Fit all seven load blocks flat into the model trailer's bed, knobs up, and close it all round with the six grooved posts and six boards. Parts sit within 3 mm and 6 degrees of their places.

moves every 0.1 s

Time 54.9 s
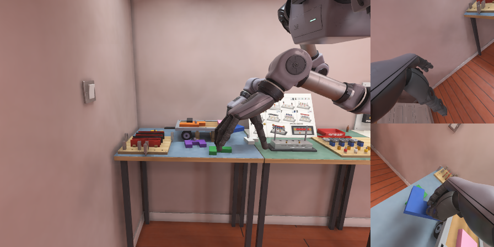C515 R570566532498600498402498480004t515536624i521556626m505556625r488543555l472541550e672500537 L539545382501600491599498490096t515512623i526395624m505394625r484394622l460398603e639519386

B521511461
B529515447
B535517437
B538519431
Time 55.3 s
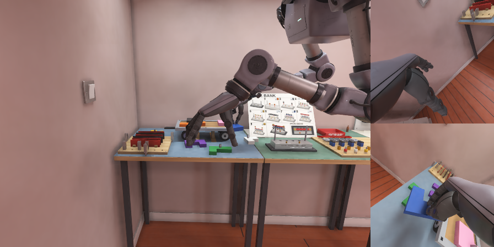C515 R570566535498600498400498494004t515536624i521556626m505556625r488543555l472541550e673500525 L518545391500600490597498476096t515512623i526395624m505394625r484394622l460398603e618519380

B539519430
B537519432
B533516440
B527513451
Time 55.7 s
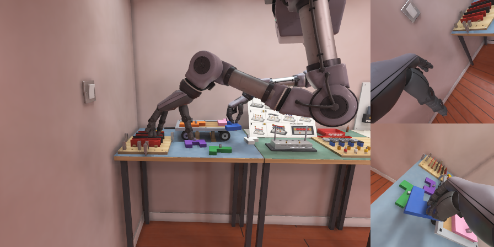C515 R571566538497600498401498514005t515536624i521556626m505556625r488543555l472541550e670500509 L491545408498600490590498457096t515512623i526395624m505394625r484394622l460398603e587519377

B518509466
B508505482
hold
hold
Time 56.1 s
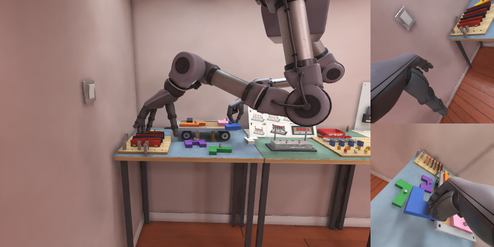C515 R572566540497600499402498521005t515536624i521556626m505556625r488543555l472541550e668500503 L483545415497600491587498451096t515512623i526395624m505394625r484394622l460398603e577519378

hold
hold
hold
R499499502500503500500
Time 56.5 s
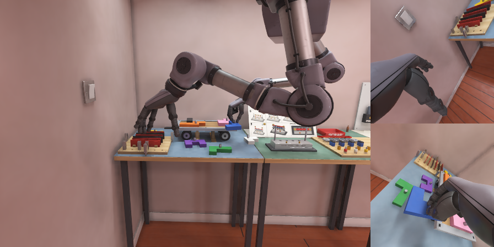C515 R572566540497600499402498521005t515536624i521556626m505556625r488543555l472541550e668500503 L484545414497600491587498451096t515512623i526395624m505394625r484394622l460398603e577519378

R498499504500508500500
R496499507500513500500
R495498509500517500500
R494497512500521501500
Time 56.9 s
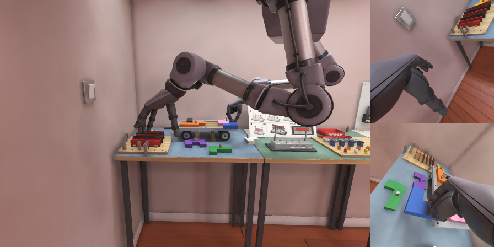C515 R570566543497600499409498541005t515536624i521556626m505556625r488543555l472541550e665503498 L484545414497600491587498451096t515512623i526395624m505394625r484394622l460398603e577519378

R493497514500523501500
R493497514500524500500
R493497514500525500500
R493497514501525500500
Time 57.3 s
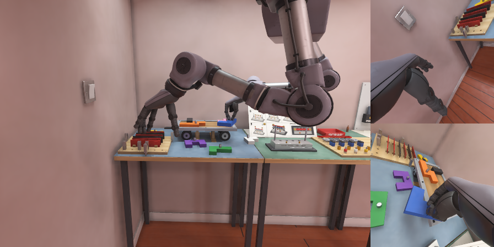C515 R567564549496600500429497571005t515536624i521556626m505556625r488543555l472541550e657509491 L484545414497600491587498451096t515512623i526395624m505394625r484394622l460398603e577519378

R493497514501525500500
R492497514501526501500
R492497514501526501500
R493498514501525500500
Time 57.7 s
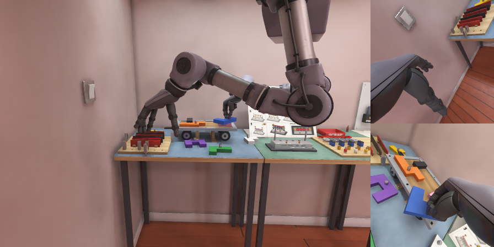C515 R564563555495600502461496592005t515536624i521556626m505556625r488543555l472541550e646514486 L484545414497600491587498451096t515512623i526395624m505394625r484394622l460398603e577519378

R493498515500525500500
R492498515500525500500
R492499515501526500500
R492500514501525500500
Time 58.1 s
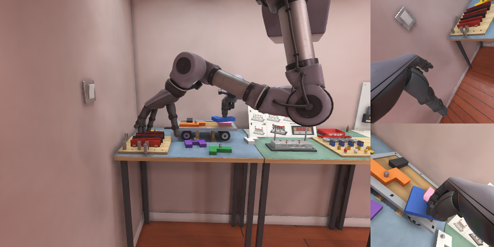C515 R561563562496600504497496600005t515536624i521556626m505556625r488543555l472541550e632519487 L483545414497600491587498451096t515512623i526395624m505394625r484394622l460398603e577519378

R493501513501524500500t504522492i499486495
R494502512501521499500
R494504510500518499500
R496506508500513500500
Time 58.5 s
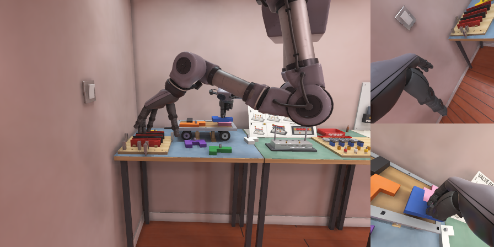C515 R558565566497600505527496596005t516536625i521556626m505555625r488543555l472541550e620522491 L483545414497600491587498451096t515512623i526395624m505394625r484394622l460398603e577519378

R498507505500508500500
R500505502500504500500
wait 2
R500500500
hold
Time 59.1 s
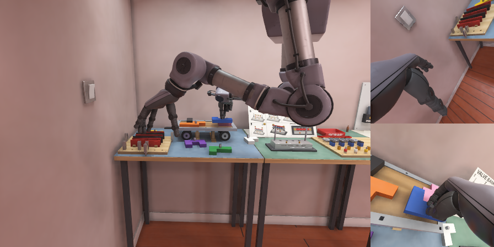C515 R558566567497600506532495595005t516536625i521556626m505555625r488543555l472541550e618523493 L484545414497600491587498451096t515512623i526395624m505394625r484394622l460398603e577519378

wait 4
R501500500
hold
hold
hold
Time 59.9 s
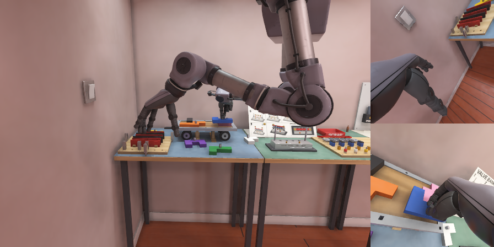C515 R559566567497600506532495595005t516536625i521556626m505555625r488543555l472541550e618522493 L484545414497600491587498451096t515512623i526395624m505394625r484394622l460398603e577519378

R500500500500499500500
R500500499501498501500
R500500499501498502500
R501501500
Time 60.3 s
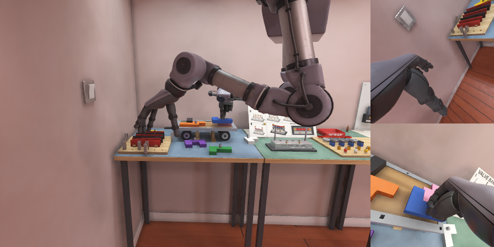C515 R558567567496600506529495595005t516536625i521556626m505555625r488543555l472541550e619522492 L484545414497600491587498451096t515512623i526395624m505394625r484394622l460398603e577519378

R501503501500499501500
R500505500
R500507499
R500508500
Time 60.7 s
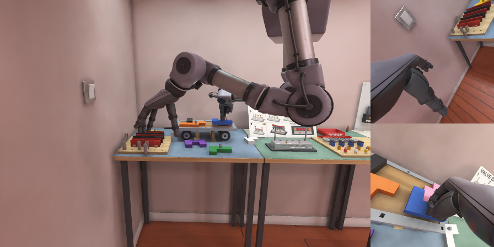C515 R559569567495600506529495596005t516536625i521556626m505555625r488543555l472541550e620522492 L484545414497600491587498451096t515512623i526395624m505394625r484394622l460398603e577519378

R500509500t502522491m500490495
R500510500
R501510500
R501507500
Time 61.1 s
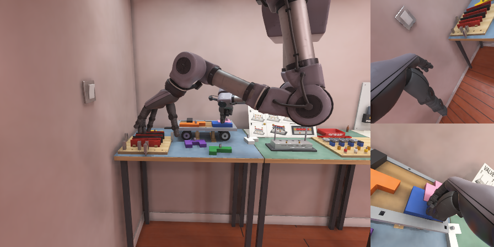C515 R559573567495600506529495596005t515536625i521556626m505555625r488543555l472541550e620522492 L484545414497600491587498451096t515512623i526395624m505394625r484394622l460398603e577519378

hold
R500501500
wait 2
Rt502517494i499490496m500492496
Rt501506499i500496499m500497499
Rt500499500i500501500m500501500
hold
Ri500501500m500501500
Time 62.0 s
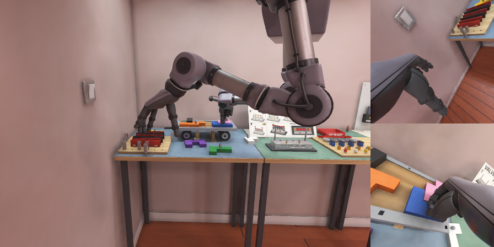C515 R559574567495600506529495596008t515534625i521558626m505557626r488543555l472541550e621522492 L484545414497600491587498451096t515512623i526395624m505394625r484394622l460398603e577519378

Rt500500499i500501500m500501500
Rt500498500i500503500m500503500
Rt500494499i501508499m500507499r500499503l500499502
Rt500491500i501510499m500510499r500498506l501498505
Rt500491500i501509499m500509500r500498507l501498506
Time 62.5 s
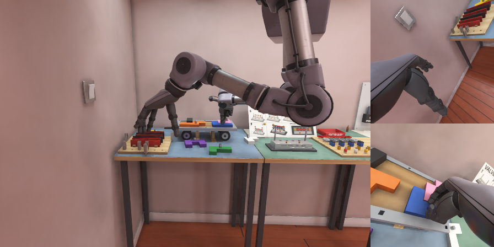C515 R559574567495600506529495596020t515529624i522565626m505564625r488542558l472539553e621522492 L484545414497600491587498451096t515512623i526395624m505394625r484394622l460398603e577519378

Rt500495500r500498506l500498506
Rr500499505
hold
Rl500500501
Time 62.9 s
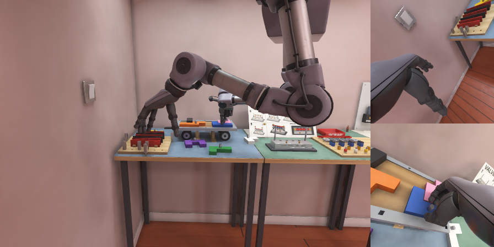C515 R559574567495600506529495596030t515524624i523570625m505569625r489540566l473537559e621522492 L484545414497600491587498451096t515512623i526395624m505394625r484394622l460398603e577519378

Rl500500501
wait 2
R501493500
R504486500500499499500t500501500i500499500m500498500
R512484499500496499500m500499500
